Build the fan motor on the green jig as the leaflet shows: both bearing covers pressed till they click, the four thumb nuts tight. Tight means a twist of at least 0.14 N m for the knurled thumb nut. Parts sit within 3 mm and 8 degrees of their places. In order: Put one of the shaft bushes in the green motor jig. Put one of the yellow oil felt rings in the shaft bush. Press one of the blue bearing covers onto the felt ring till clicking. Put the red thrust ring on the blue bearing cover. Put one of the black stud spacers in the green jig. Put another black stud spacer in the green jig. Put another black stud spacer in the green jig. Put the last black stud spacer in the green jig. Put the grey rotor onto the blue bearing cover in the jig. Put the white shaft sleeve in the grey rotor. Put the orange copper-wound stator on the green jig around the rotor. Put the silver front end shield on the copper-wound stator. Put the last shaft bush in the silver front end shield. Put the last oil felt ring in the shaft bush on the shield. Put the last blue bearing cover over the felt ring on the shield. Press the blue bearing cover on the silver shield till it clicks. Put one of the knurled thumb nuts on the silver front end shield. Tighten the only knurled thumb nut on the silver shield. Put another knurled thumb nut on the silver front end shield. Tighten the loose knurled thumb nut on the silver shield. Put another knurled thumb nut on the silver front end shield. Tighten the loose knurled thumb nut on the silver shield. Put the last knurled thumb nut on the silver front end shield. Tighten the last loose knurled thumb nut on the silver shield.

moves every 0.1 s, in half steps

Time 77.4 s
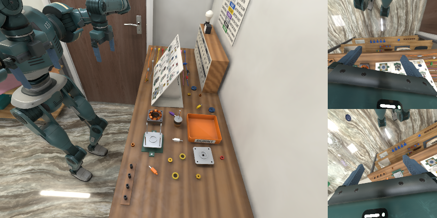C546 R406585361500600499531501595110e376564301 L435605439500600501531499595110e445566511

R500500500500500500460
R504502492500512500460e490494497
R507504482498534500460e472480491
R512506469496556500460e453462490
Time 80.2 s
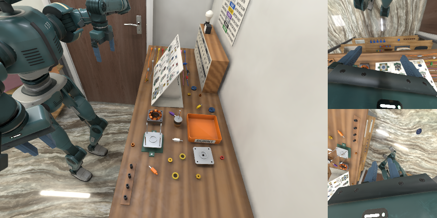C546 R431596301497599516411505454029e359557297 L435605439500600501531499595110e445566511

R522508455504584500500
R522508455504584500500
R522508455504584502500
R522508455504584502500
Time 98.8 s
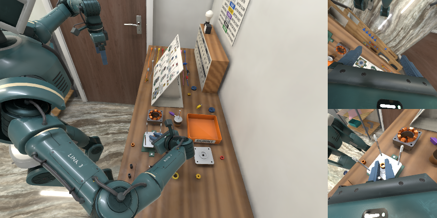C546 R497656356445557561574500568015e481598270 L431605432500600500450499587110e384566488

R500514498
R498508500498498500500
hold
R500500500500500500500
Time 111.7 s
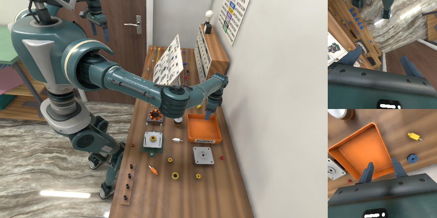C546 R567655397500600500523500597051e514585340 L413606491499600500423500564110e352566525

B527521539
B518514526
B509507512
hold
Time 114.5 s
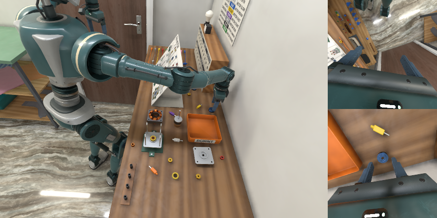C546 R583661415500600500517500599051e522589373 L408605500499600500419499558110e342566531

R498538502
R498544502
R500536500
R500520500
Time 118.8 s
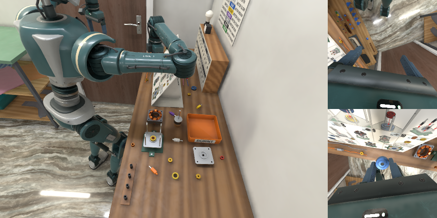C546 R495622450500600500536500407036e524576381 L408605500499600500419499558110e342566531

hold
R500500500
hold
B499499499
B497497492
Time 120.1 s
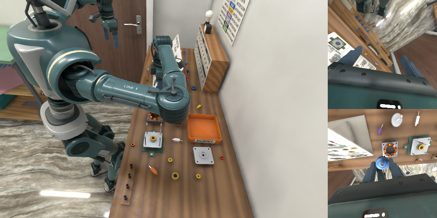C546 R503624402500600500509500400036e510577323 L434605474499600500438499578110e382566520

B478476431
B480479438
B483482448
B488486461
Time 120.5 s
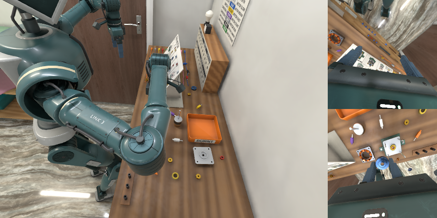C546 R501623364500600500487500401036e494577290 L448605449499600501456499590110e405566508

B492491474
B497496488
hold
hold
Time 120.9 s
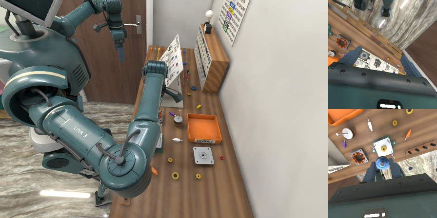C546 R499623356500600500482500402036e488577282 L450605443500600501460499592110e410566504

hold
hold
R498522496
R498546494500502500500
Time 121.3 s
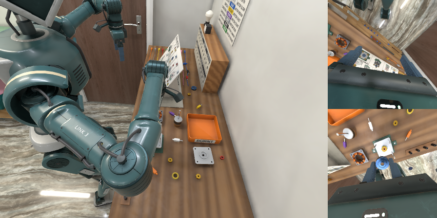C546 R499625356500600500482500402036e488577282 L450605443500600500460499592110e410566504

R498572492
R497586490500502498500
R496592492500502498500
R498588496
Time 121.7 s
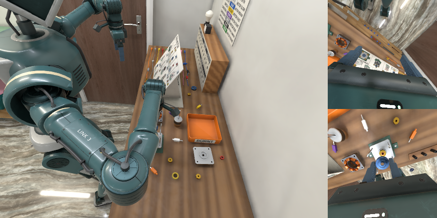C546 R498642354500600500481500402036e487583280 L450605443500600500460499592110e410566504

R500572498
R498552500
R498526500
R500508500
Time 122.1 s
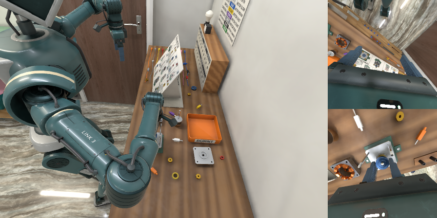C546 R498654354500600500480500402036e487588281 L450605443500600500460499592110e410566504

hold
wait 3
R500500502
hold
R500500502
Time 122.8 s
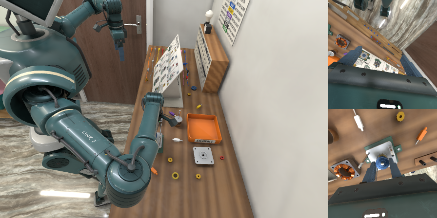C546 R498654354500600500480500402036e488588281 L450605443500600500460499592110e410566504

hold
hold
hold
R500510498
R500520498e500500498
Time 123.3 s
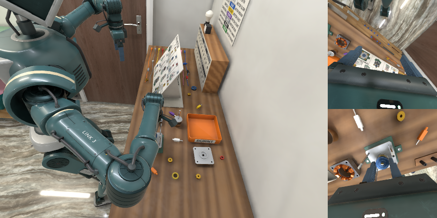C546 R498655354500600500480500402036e488588281 L450605443500600500460499592110e410566504

R500522498e502500504
R502514500
R502512500
R500512500
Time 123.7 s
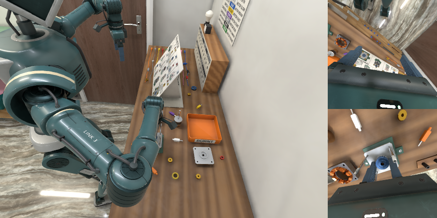C546 R499658354500600500480500402036e488588282 L450605443500600500460499592110e410566504

R498512500
R500510500
R500508500
hold
hold
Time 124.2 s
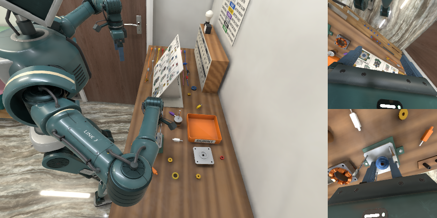C546 R498660354500600500480500402036e488589282 L450605443500600500460499592110e410566504

R500504498
R500502498
R500498498
R500496498
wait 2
R500496498500500500514
R500496498500500500509
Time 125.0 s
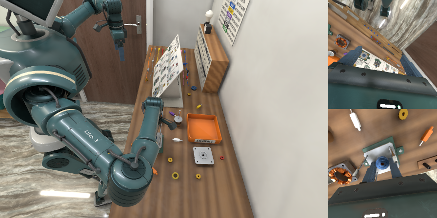C546 R498660354500600500480500402036e488589282 L450605443500600500460499592110e410566504

hold
R500498500
hold
hold
R500472500
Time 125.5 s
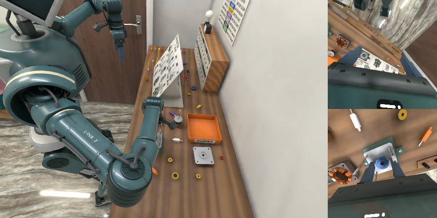C546 R498659354500600500480500402045e488589282 L450605443500600500460499592110e410566504

R500442500
R500414502
R500400500
R504396500
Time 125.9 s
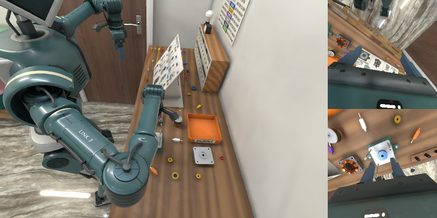C546 R498645354501600500480500402045e487584280 L450605443500600500460499592110e410566504

R510400497500504502487
R528422495502522504500e498468500
R550448489504540508500
R575476484505552510500
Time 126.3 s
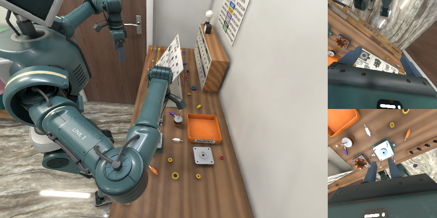C546 R504625353498600502466501406032e487578280 L450605443500600500460499592110e410566504

R593496481505556510500
R595512481507560510500
R589520483510566507500
R587528485512572503500
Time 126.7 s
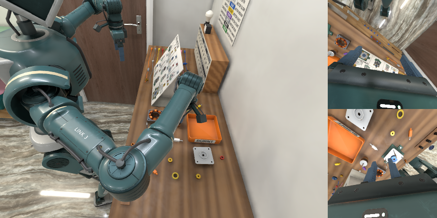C546 R523626349493599510428502430032e488579281 L450605443500600500460499592110e410566504

R589534485514576501500
R595538485516576499500
R603538483516576499500
R605540481516576499500
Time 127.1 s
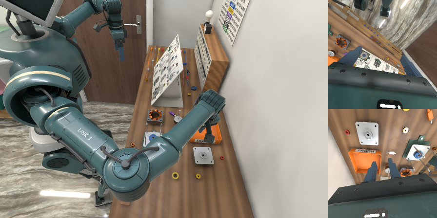C546 R543633346500597523402505479032e489582282 L450605443500600501460499592110e410566504

R607540480516576499500e515510521
R605540479516574499500
R601538481516574499500
R583534484516576499500
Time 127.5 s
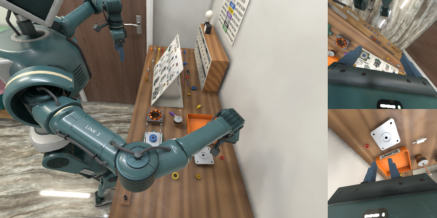C546 R565642342514594530406503534032e493585288 L450605443500600501460499592110e410566504

R563534487516570499500
R554552489510544497500
R550574489
R534576494
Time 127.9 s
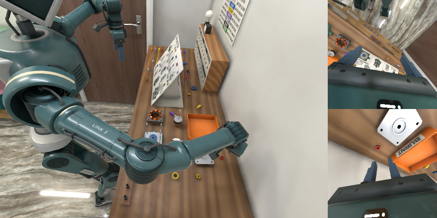C546 R577650340525592531423499564032e496591295 L450605443500600501460499592110e410566504

R514562497
R502536500
hold
hold
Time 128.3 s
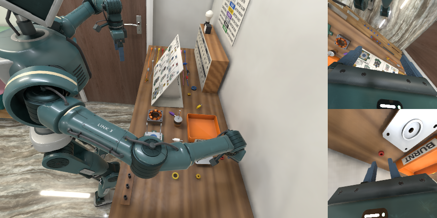C546 R580661339525592531423500563032e497595298 L450605443500600500460499592110e410566504

hold
R500516500
R500534500
R500540500
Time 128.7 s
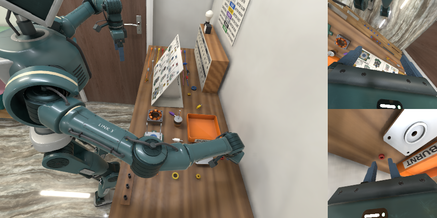C546 R580664339525592531423500563032e497596299 L450605443500600500460499592110e410566504

R500532500
R500518500
hold
hold
R500500500500502500476
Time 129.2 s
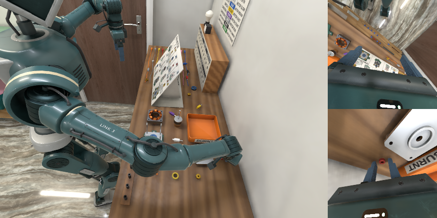C546 R580669339525592531423500563032e497599301 L450605443500600500460499592110e410566504

hold
hold
hold
hold
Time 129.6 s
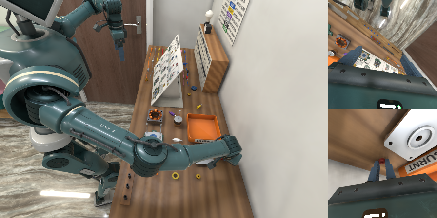C546 R580669339525592530423500564017e497599300 L450605443500600500460499592110e410566504

hold
R500472500
R500446500
R496426500500496500500
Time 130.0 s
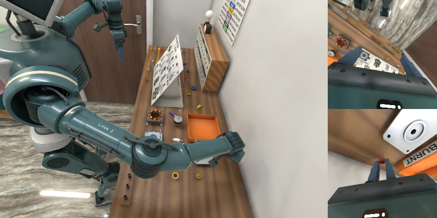C546 R580663339526592530423500564017e497596299 L450605443500600500460499592110e410566504

R488424505500492500500
R470430508500486500500
R449444513500476502500
R425454518500462502500
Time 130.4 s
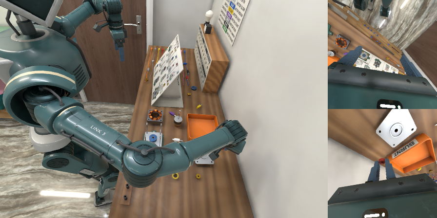C546 R574649341522592532417501556017e494589291 L450605443500600500460499592110e410566504

R407460521500452502500
R399462523500448502500
R397460523500448502500
R395460523500446502500e472482463
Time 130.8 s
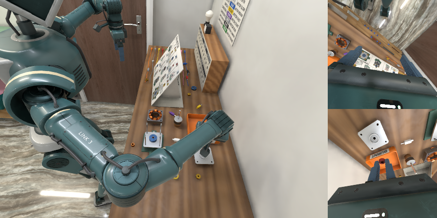C546 R550639345508592538402501518017e487586280 L450605443500600500460499592110e410566504

R395462523502446502500e474480467
R395462523502446502500e475488473
R395460521500446502500
R397460519500446502500
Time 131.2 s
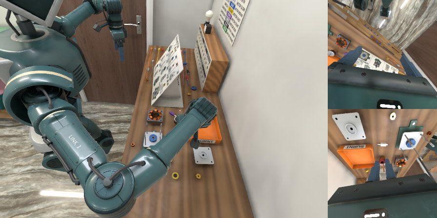C546 R528630350492592538402501479017e482583274 L450605443500600500460499592110e410566504

R399464519500444502500
R401470521500446502500
R405478519500450502500
R411494517500456502500
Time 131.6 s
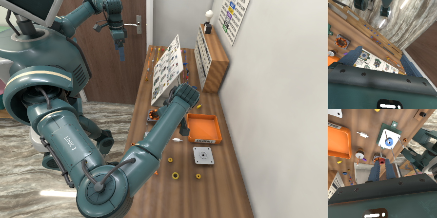C546 R508625353479592532417500444017e480582272 L450605443500600500460499592110e410566504

R423514514500464500500
R448542511500476502500
R474568505500488502500
R490590503
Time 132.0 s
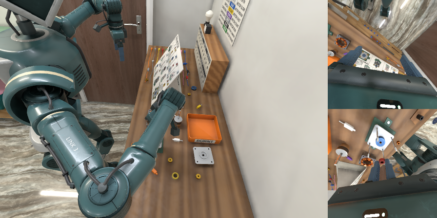C546 R498636355473592528426500432017e480584272 L450605443500600500460499592110e410566504

R498596500
R500584498e502516504
R500562498e502506502
R500532500
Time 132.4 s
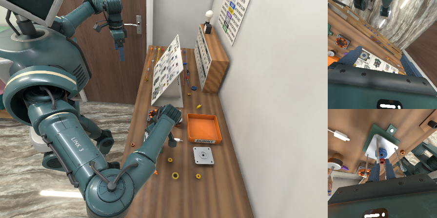C546 R498651355473592529426499432017e480588273 L450605443500600500460499592110e410566504

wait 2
R500500500
R500502500
R500512500
R498520500
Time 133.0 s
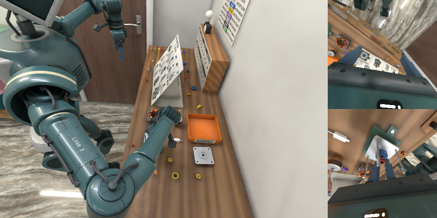C546 R498653355474592529426500433017e480588273 L450605443500600500460499592110e410566504

R498520500
R500514500
hold
R500502500
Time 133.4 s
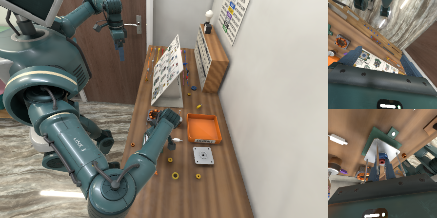C546 R498656355474592529426500433017e481589273 L450605443500600500460499592110e410566504

hold
hold
R500500500500498500515
R500500500500498500509
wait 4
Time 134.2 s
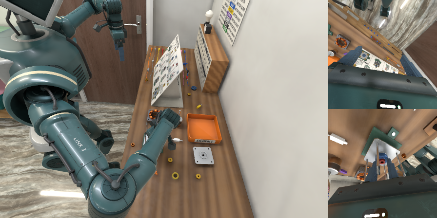C546 R498656355473592528427500432026e481589273 L450605443500600500460499592110e410566504

R500476500
R500446500
R502420500
R502406500
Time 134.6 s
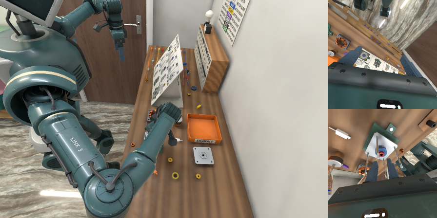C546 R498646355474592529427500432026e480587272 L450605443500600500460499592110e410566504

R504410498496500496500
R512424493489500491500
R529448482477496479500
R545470474466494468500
